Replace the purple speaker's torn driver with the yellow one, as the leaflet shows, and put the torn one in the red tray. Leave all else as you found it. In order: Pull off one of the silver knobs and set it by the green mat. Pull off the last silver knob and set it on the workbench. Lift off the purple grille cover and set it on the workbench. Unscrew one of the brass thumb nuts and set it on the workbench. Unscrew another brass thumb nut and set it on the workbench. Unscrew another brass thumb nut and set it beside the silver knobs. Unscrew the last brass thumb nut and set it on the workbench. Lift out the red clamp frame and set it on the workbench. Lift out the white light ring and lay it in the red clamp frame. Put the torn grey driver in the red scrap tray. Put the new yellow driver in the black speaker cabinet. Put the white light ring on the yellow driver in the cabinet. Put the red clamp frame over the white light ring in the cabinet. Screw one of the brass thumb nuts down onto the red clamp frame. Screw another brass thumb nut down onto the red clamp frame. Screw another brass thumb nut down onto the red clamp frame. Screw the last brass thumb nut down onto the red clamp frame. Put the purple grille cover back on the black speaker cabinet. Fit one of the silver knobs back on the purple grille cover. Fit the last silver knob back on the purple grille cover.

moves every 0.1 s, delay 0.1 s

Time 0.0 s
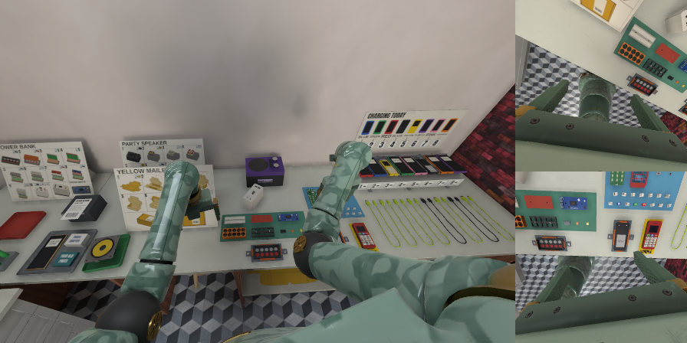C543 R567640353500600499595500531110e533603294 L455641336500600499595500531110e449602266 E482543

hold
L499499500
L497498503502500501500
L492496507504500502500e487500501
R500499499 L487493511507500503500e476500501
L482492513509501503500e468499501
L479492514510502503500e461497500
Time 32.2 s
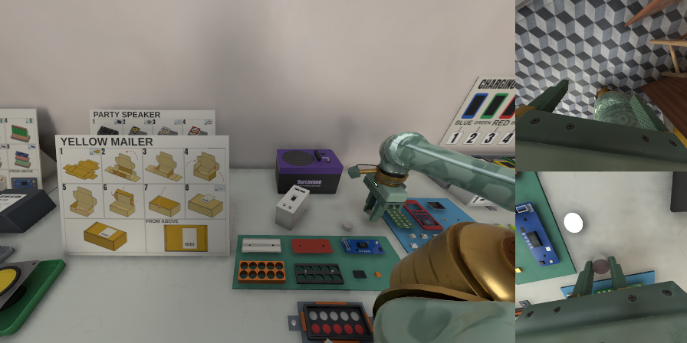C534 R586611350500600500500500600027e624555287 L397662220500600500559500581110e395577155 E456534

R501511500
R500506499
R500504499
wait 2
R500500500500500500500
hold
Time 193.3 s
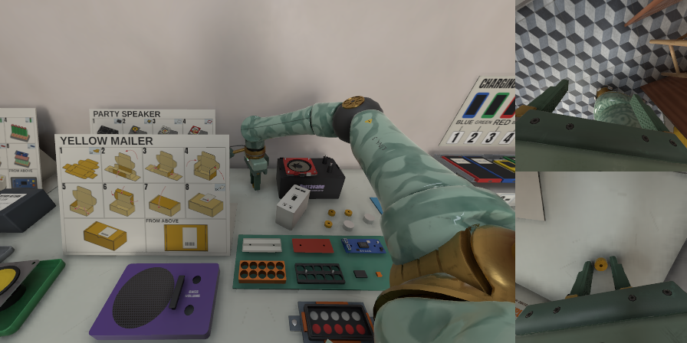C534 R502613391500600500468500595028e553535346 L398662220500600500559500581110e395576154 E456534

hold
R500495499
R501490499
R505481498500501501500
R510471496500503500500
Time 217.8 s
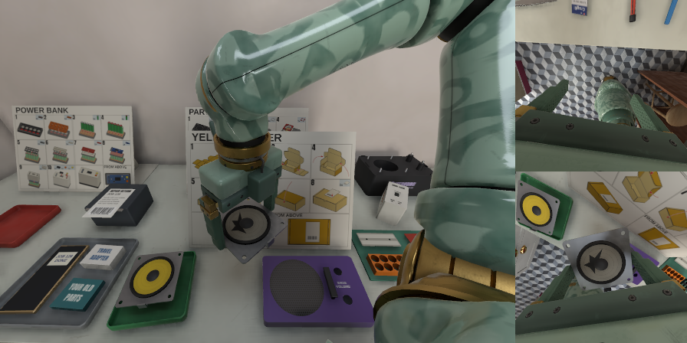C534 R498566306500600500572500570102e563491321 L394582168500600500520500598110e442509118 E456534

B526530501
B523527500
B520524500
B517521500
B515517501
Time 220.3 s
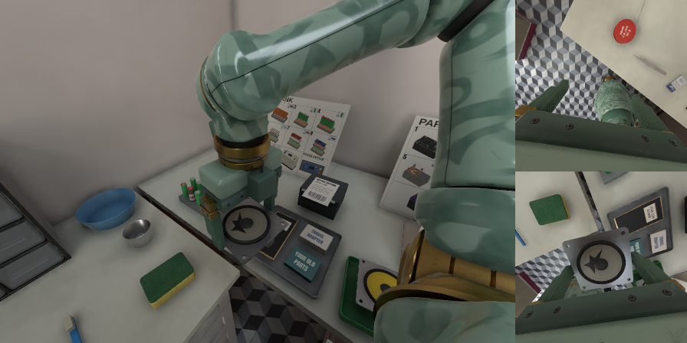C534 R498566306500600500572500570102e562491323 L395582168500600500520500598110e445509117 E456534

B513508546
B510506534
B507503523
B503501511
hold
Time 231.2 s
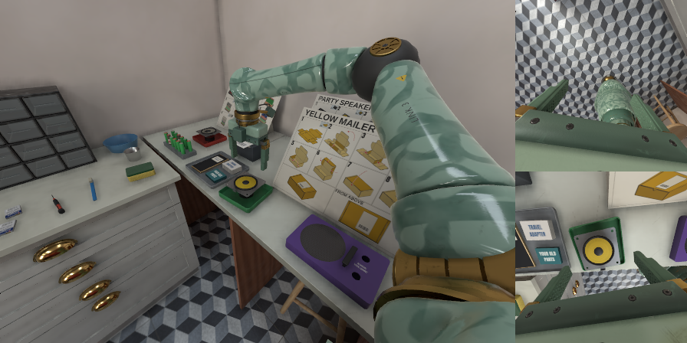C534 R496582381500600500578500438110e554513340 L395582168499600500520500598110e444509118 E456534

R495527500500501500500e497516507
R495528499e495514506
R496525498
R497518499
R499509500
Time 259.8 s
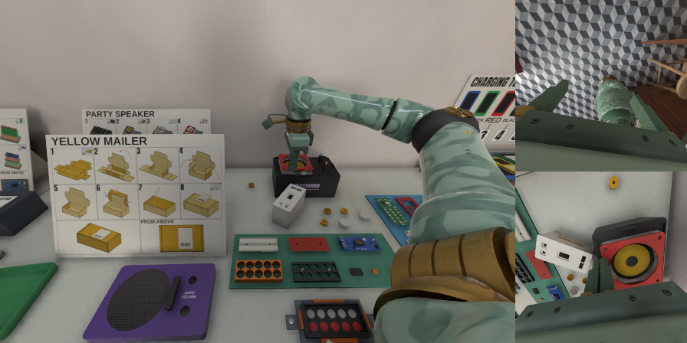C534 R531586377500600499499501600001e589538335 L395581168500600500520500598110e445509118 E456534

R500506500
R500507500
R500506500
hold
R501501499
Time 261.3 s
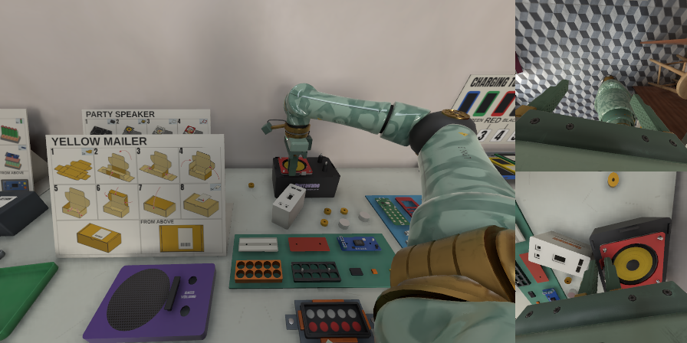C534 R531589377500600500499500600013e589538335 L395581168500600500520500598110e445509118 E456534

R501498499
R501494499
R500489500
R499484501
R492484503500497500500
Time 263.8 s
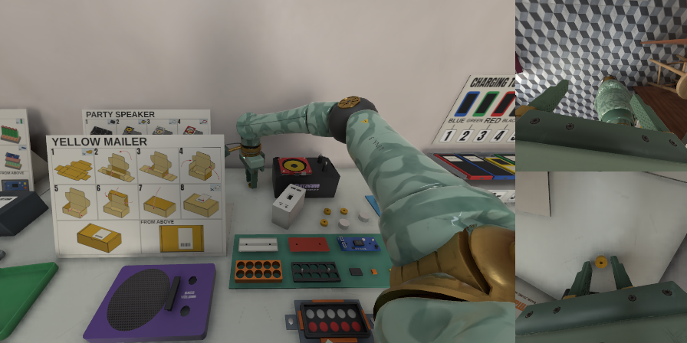C534 R498612391500600500460500592034e550535346 L395582168500600500520500598110e444509118 E456534

R500501500
R500500500500500500466
hold
hold
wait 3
R501494499
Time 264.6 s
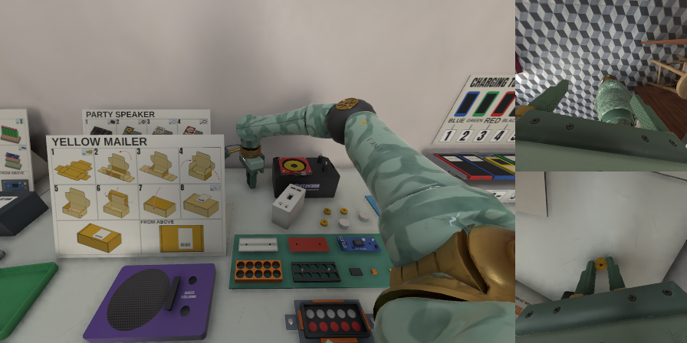C534 R498612391500600500460500592021e550536346 L395582168500600500520500598110e444509118 E456534

R501488500
R503480501500498500500
R507472502500497500500
R514465504500494500500
R521460507500490500500
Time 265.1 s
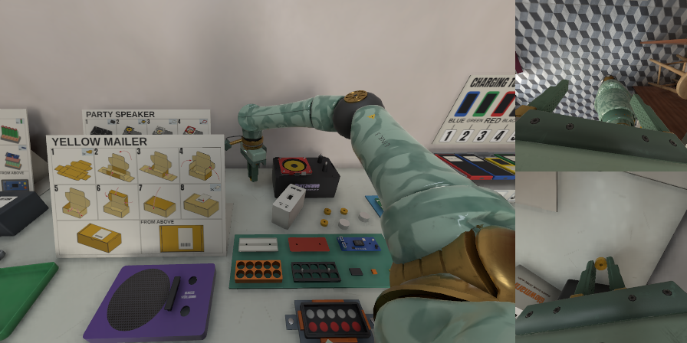C534 R501601392500600500456500590021e554531345 L395582168500600500520500598110e444509118 E456534

R526459509500488500500
R529461511500487499500
R533468512500485499500
R535477513500484499500
R531489511500486500500
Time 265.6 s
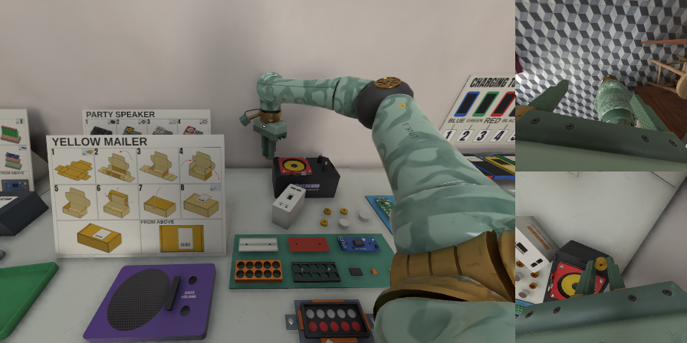C534 R517583398500600500435500576021e563526343 L395582168500600500520500598110e444509118 E456534

R523498508500490500500
R513501505501494500500
hold
hold
hold
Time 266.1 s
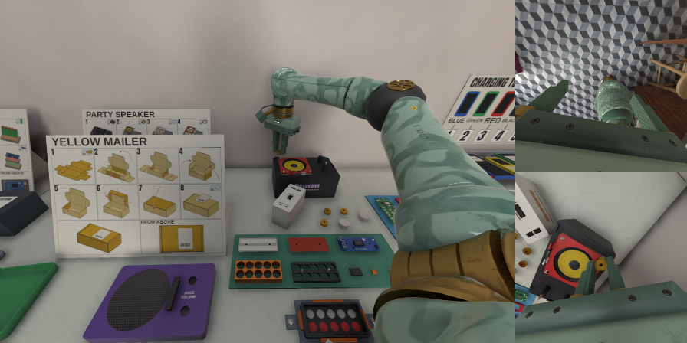C534 R523583400500600500427500569021e567527342 L395582168500600500520500598110e444509118 E456534

R503502502
R506505505499500499500
R506506505
R503505503
R501505501
R501505500
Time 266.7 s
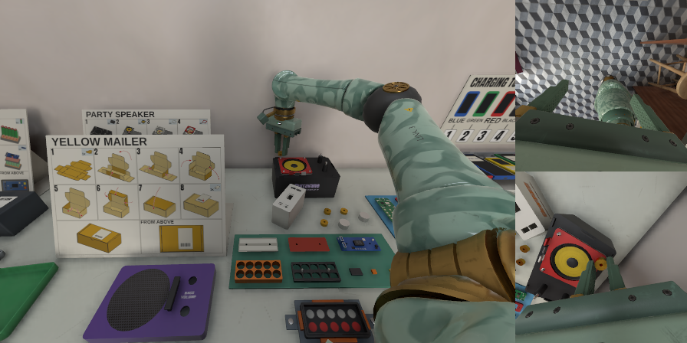C534 R525585402501600499427501569021e566528343 L395582168500600500520500598110e444509118 E456534

R501505500
R500504499500504500500e503504500
R500502499500523501500e502502500
R500501500500543500500
R501500500500553500500
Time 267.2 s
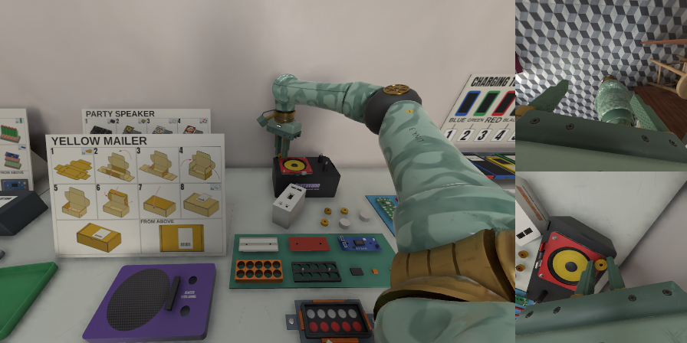C534 R525587402500600499444501583021e566528343 L395581168500600500520500598110e445509118 E456534

R501499500500551500500
R501497500500532500500
R501495500500512500500
hold
hold
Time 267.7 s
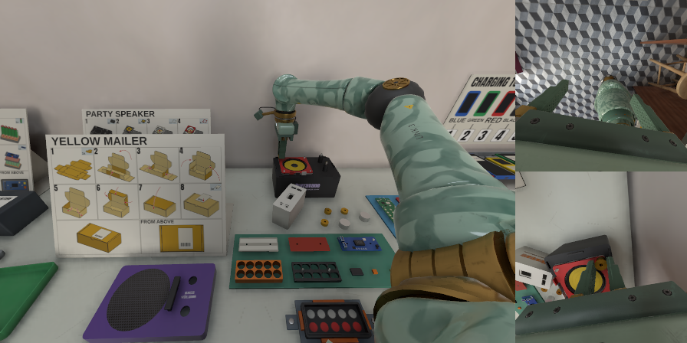C534 R525587401500600499499501600021e566526342 L395581168500600500520500598110e445509118 E456534

hold
R500497500500506500500
R500499500500515500500
R500499500500533500500
R500499500500550500500e498495499
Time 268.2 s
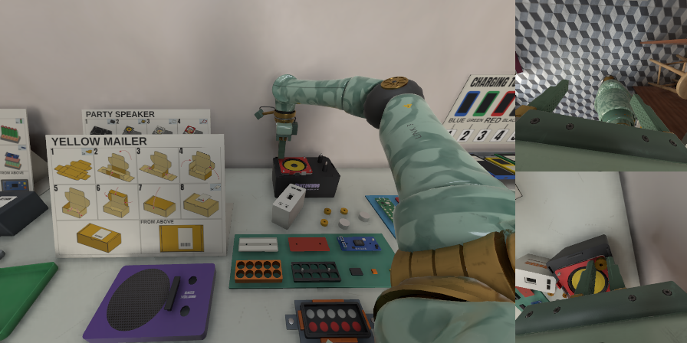C534 R525587402500600499524501597021e565525342 L395581168499600500520500598110e445509118 E456534

R501499500500559500500
R501499500500560500500
R501499500500561500500
R501499500500561500500
R501499500499561500500e494493499
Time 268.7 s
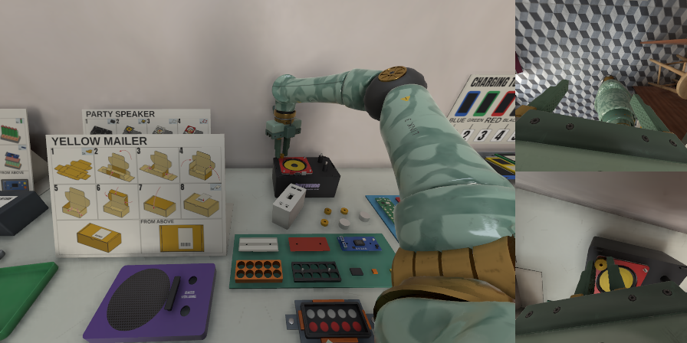C534 R525587402500600500597500523021e563520341 L395581168500600500520500598110e445509118 E456534

R501499500499561500500e496497500
R501499500500561500500e500501501
R501499500500562500500
R501499500500562500500e500498499
R501499500500561500500e501500500
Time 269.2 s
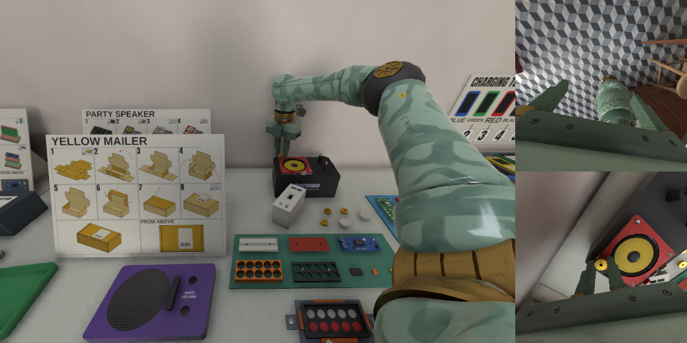C534 R525588402500600499563499422021e562519341 L395582168500600500520500598110e445509118 E456534

R501499500500561500500e498499501
R501499500500557499500
R501499500500537499500
hold
R501499500500502500500
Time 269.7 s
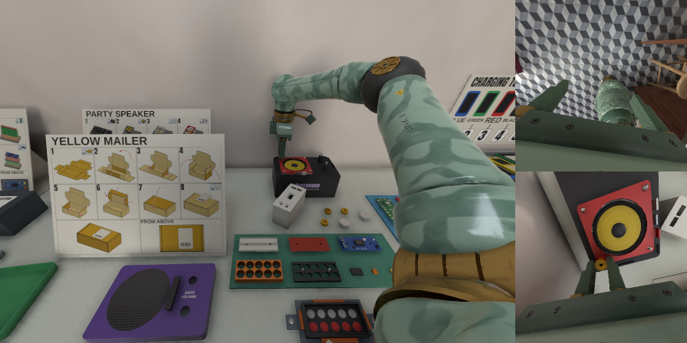C534 R525587402500600500492500400021e560518340 L395581168500600500520500598110e445509118 E456534

hold
R501499500500499500510
R501499499500496500507
R500499499500489500500
R499499499500470500500
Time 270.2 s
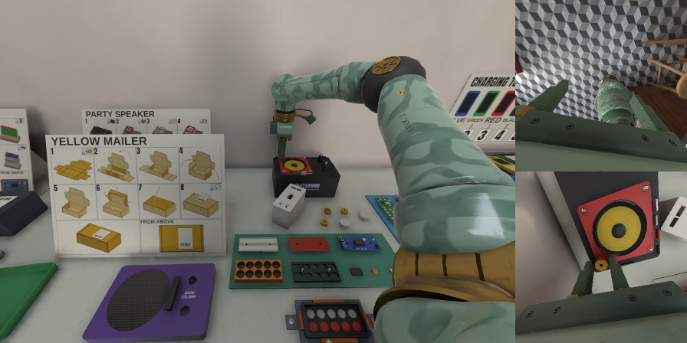C534 R525587402500600500498500400028e561518340 L395581168500600500520500598110e445509118 E456534

R500500499500452500500
R500500499500443500500
R501500500500442500500
R500500500500441500500
R500500500500442500500e505512503
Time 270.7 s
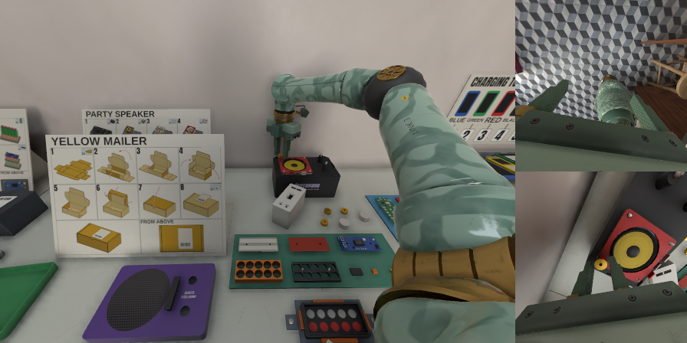C534 R525587402500600499582499442028e564522342 L395581168500600500520500598110e445509118 E456534

R500499500500441500500
R501499500500442500500
R500500499501442500500
R500500499501441500500
R501500500500441500500
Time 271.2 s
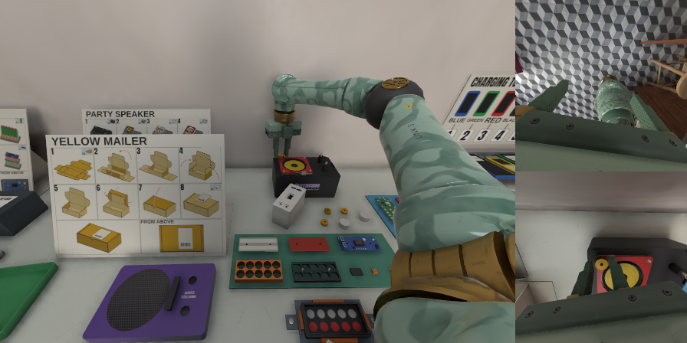C534 R525587402500600500590500544028e566527342 L395581168500600500520500598110e445509118 E456534

R500499500500441500500e502510502 Le500499500
R500500500500441500500
R500500499500442500500
R500500500500442500500
R500499500501441500500
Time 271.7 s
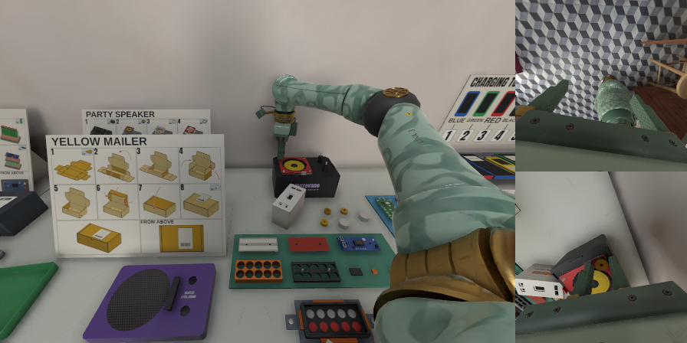C534 R525588402500600499504501600028e566531343 L395582168500600500520500598110e445509118 E456534

R500499500501441500500
R501500499500445500500
R501501499500466500500
R500502500500486500500
R500501500
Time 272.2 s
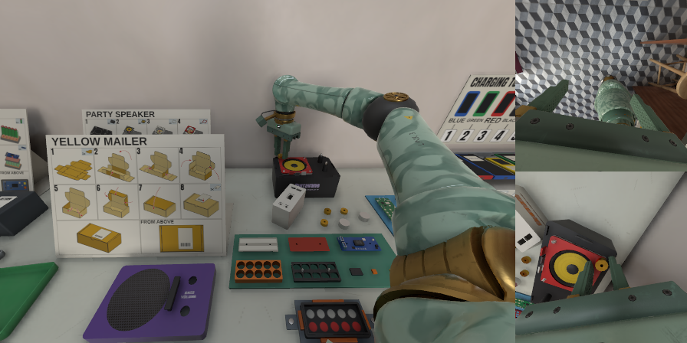C534 R525588402500600499435501576028e567533343 L395582168500600500520500598110e445509118 E456534

R500500500500501500488
R500500499500505500500
R500500499500512500500
R500500499500531500500
R500500499500550500493
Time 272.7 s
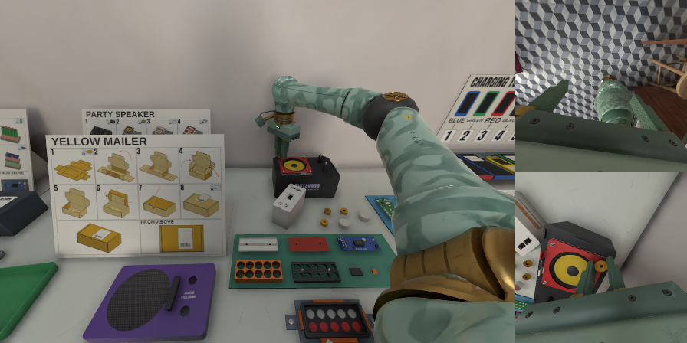C534 R525588402500600499453501588021e567532343 L395581168500600500520500598110e445509118 E456534

R500500499500559500500
R500500499500562500500
R501500499500562500500e499494499
R501499499500562500500
R501499499499562500500
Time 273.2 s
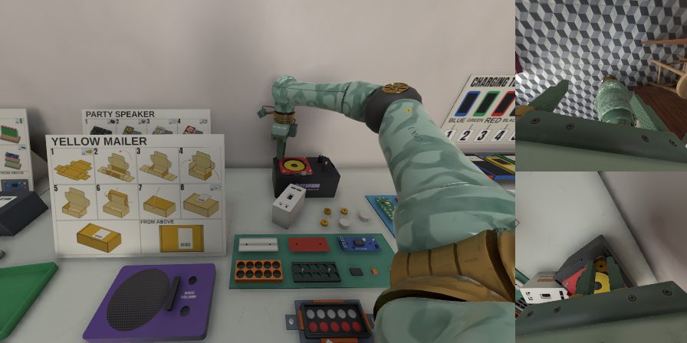C534 R525588402500600500557500582021e566528342 L395581168500600500520500598110e445509118 E456534

R500499499499562500500
R500499499500562500500e497493499
R500499498500562500500
R500499498500561500500
R500499498499562500500
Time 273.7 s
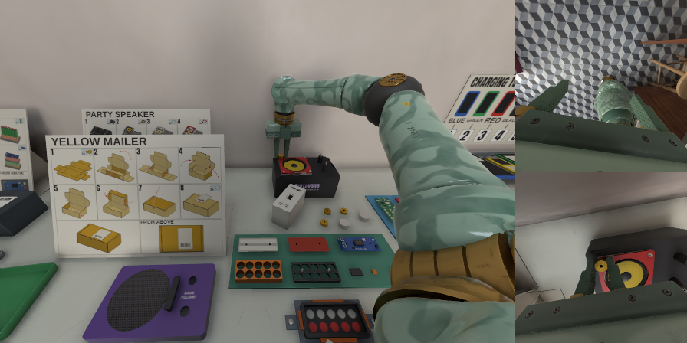C534 R525588402501600500599499484021e564523342 L395582168499600500520500598110e444509118 E456534

R500499498499561501500
R500499498500561500500
R500499499500561500500e498495498
R500499499500562500500
R500499499500561501500
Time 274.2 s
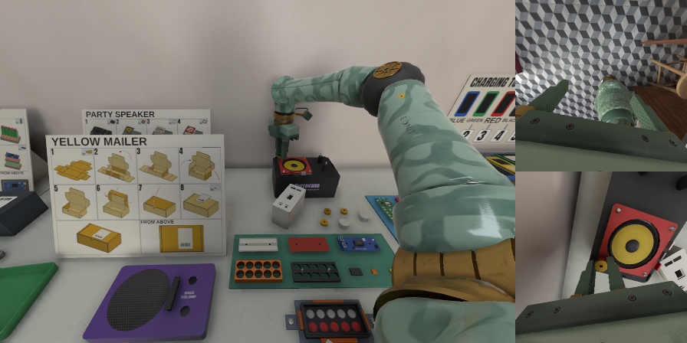C534 R525589402501600500529500404021e561519341 L395582168499600500520500598110e444509118 E456534

R499499499500557500500e494493498
R499499499500537500500
hold
hold
hold
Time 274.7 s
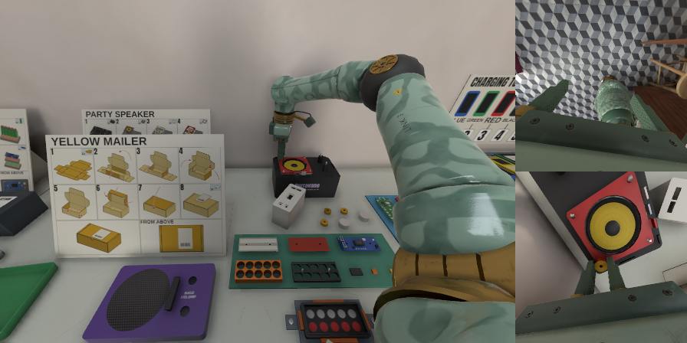C534 R525588402501600500474500403021e560517340 L395581168499600500520500598110e445509118 E456534

R500499499500496500510
R500499499500489500507
R500499499500470500500
R500500500500452500500
R501500500500443500500
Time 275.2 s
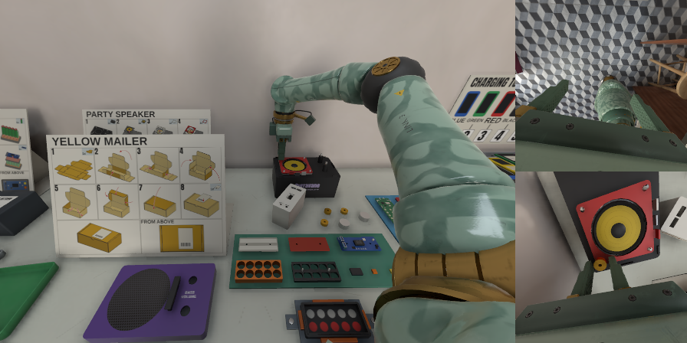C534 R525588402501600500514500401028e561519341 L395581168500600500520500598110e445509118 E456534

R500499500500442500500
R500500500500441500500
R500500500500441500500
R501500500500441500500
R500499500500442500500
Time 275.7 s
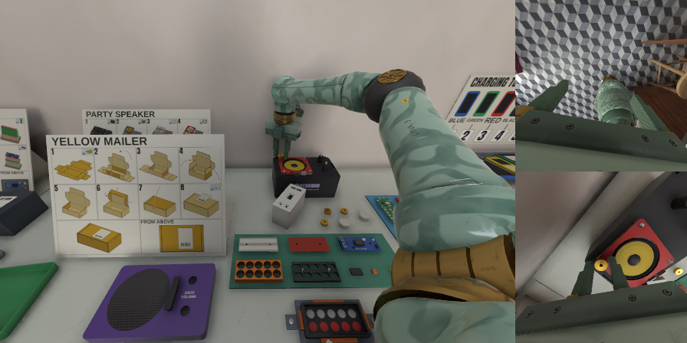C534 R525588402500600500594500465028e564524342 L395581168500600500520500598110e445509118 E456534

R500500499500441500500
R500500500500442500500e505512502
R501500500500441500500
R501500500500441500500
R500499499500441500500
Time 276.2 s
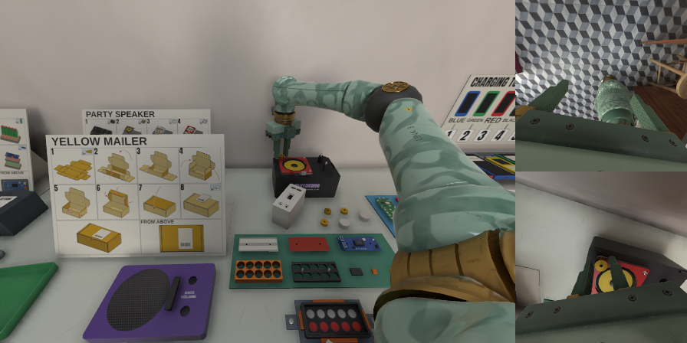C534 R525588402500600499575500566028e566529343 L395581168500600500520500598110e445509118 E456534

R500499499500442500500
R500500500501442500500
R500500500501442500500
R500500500500441500500e501510501
R500499500500445500500e500505501
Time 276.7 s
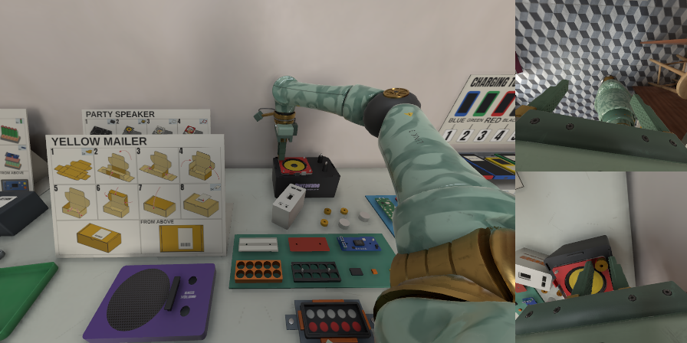C534 R525588402500600499479501598028e567532343 L395581168500600500520500598110e445509118 E456534

R501500500500465500500
R500499499501487500488
R500500499500502500500
R500500500500511500500
R500500499500530500500
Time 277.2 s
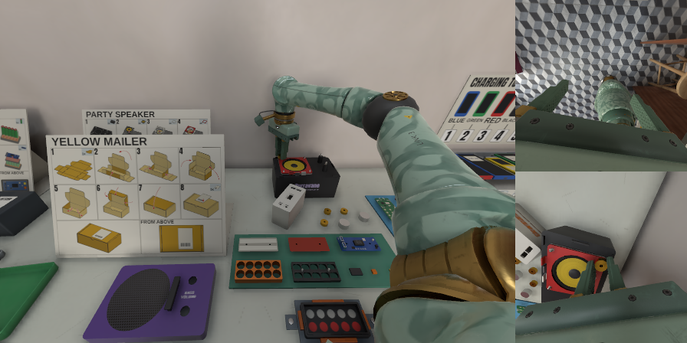C534 R525588402500600499456501590021e567532343 L395582168500600500520500598110e444509118 E456534

R500500499500548500492
R500500499500557500500
R500500499500558500500
R500500499500559500500
R500500499499559500504
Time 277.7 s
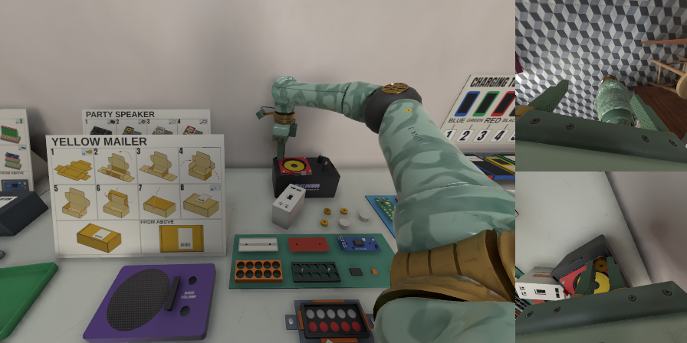C534 R525588402500600500549500587021e566528343 L395582168500600500520500598110e444509118 E456534

R500500499499559500500e497495499
R500500499500559500500
R500500499500559500500
R500500499500559501500
R500500499500559501500
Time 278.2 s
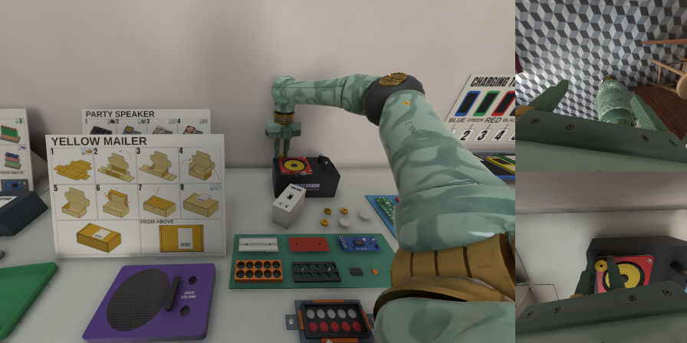C534 R525588402500600500600500498021e564523342 L395581168499600500520500598110e445509118 E456534

R500500499499558500500
R500499499499559500500
R500499499500559500500e497496500
R500499499500558500500
R500499499500558500500e496495499
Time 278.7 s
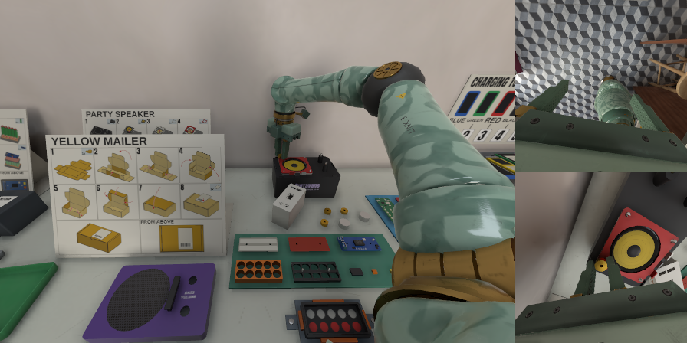C534 R525588402500600499547499412021e561519341 L395581168499600500520500598110e445509118 E456534

R500499499500559500500
R500499499500555500500
R500499499500535500500
hold
R500499500500502500500
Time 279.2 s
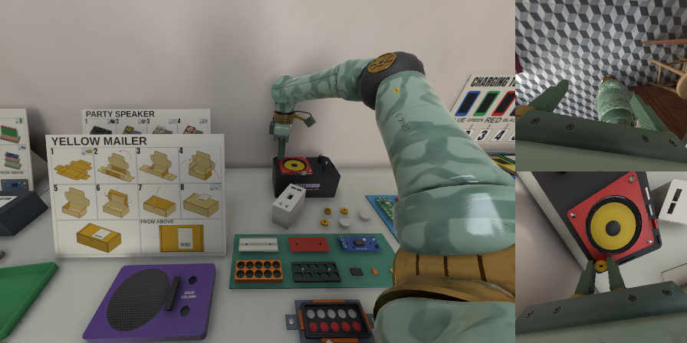C534 R525588402500600499474500403021e559516340 L395581168500600500520500598110e445508118 E456534

hold
hold
R500499500500496500510
R500499500500489500507
R501500499500470500500
R501500499500452500500
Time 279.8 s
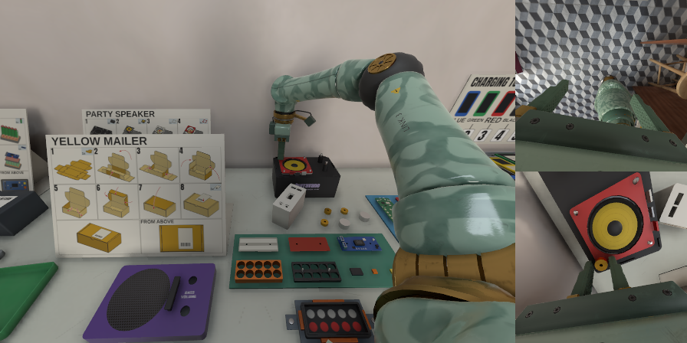C534 R525588402500600499495499400028e560517340 L395581168500600500520500598110e445508118 E456534

R500500500500443500500
R500500500500441500500
R500500500500442500500
R501500499500442500500
R500499499500441500500
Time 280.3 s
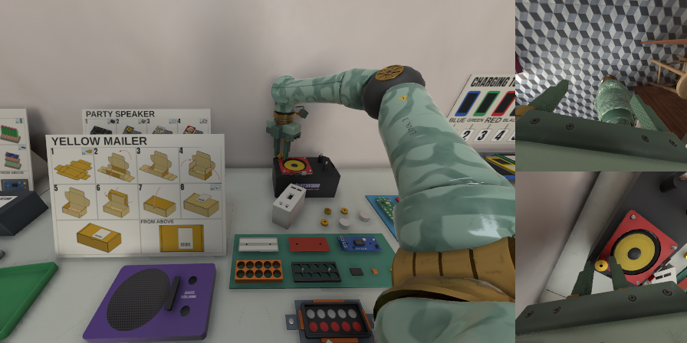C534 R525588402500600499584499446028e563522342 L395581168500600500520500598110e445508118 E456534

R500500500500441500500
R500499500500442500500
R501500500500442500500e506512502
R500500500500441500500
R500500500500441500500
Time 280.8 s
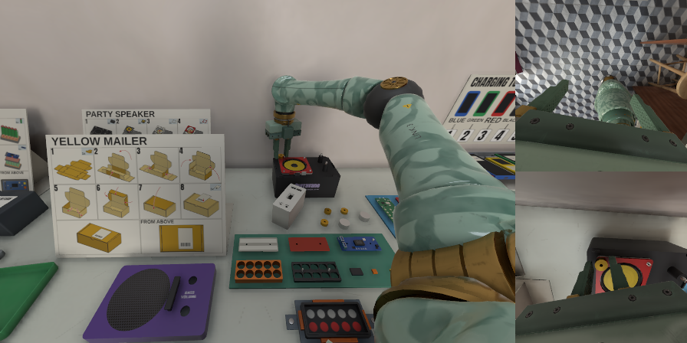C534 R525588402500600499588500548028e565527343 L395581168500600500520500598110e445509118 E456534

R500499499500442500500
R500500499500442500500
R500500500500441500500
R501500500500442500500
R500499500501441500500e503510501
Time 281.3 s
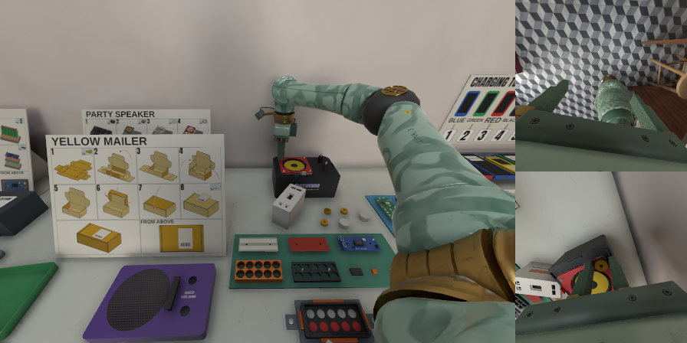C534 R525588402500600499500501600028e566530343 L395581168500600500520500598110e445509118 E456534

R500500499501445500500
R500500500500465500500
R501499500500487500488
R500499500500502500500
R500500499500511500500
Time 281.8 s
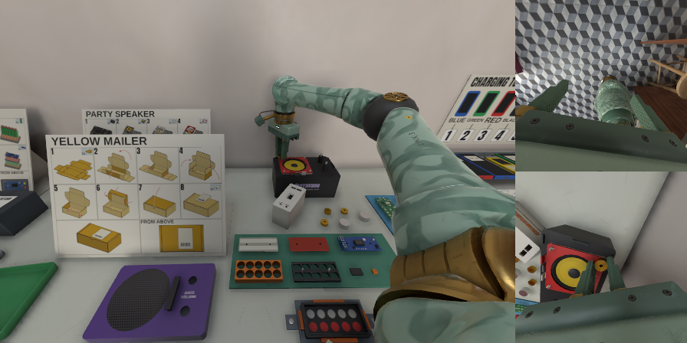C534 R525588402501600500451501587021e567533343 L395581168500600500520500598110e445509118 E456534

R500500499500530500500
R500500499500548500493
R500500499500557500500
R500500499500559500500e499496499
R500500499500559500500
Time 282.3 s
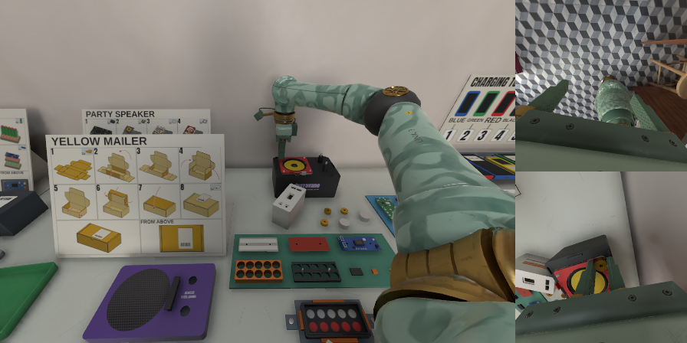C534 R525588402501600500530500596021e566530343 L395581168500600500520500598110e445509118 E456534

R500500499500559501500
R500500499500559501500
R500500499500558500500
R500500499499558500500e496493499
R500500499499558500500
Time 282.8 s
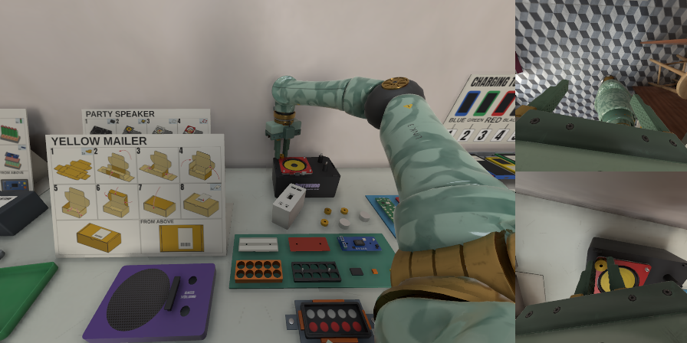C534 R525588402500600500598500520021e565525342 L395581168499600500520500598110e445508118 E456534

R500499499500559500500
R500499499500559500500
R500499499500559500500e496493499
R500499499500559500500
R500499499500559501500
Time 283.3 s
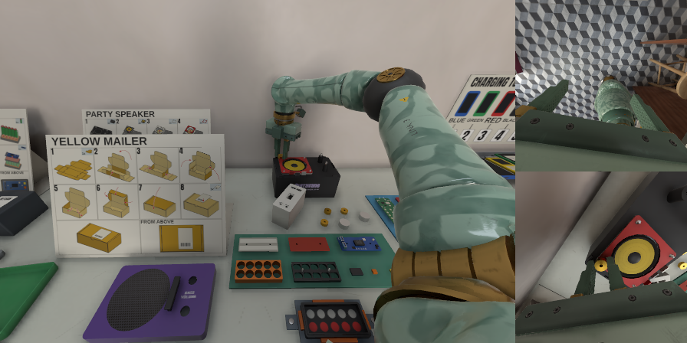C534 R525589402501600500564499423021e563521341 L395581168499600500520500598110e444509118 E456534

R500499499500558501500
R500499499500558500500
R500499499500555500500
R500499500500535500500
R500499500500514500500
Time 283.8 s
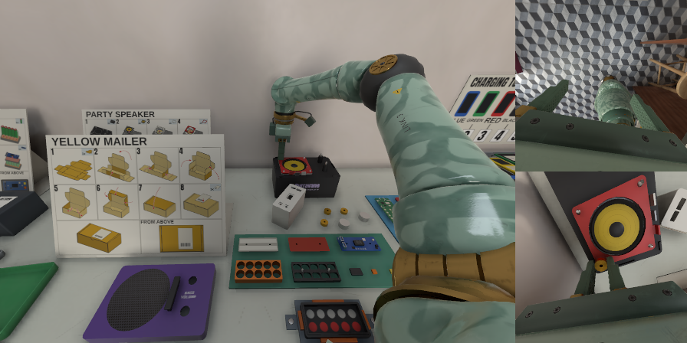C534 R525589402500600500476500403021e559516340 L395582168500600500520500598110e445509118 E456534

hold
hold
hold
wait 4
R500499500500496500510
R500499500500488500507
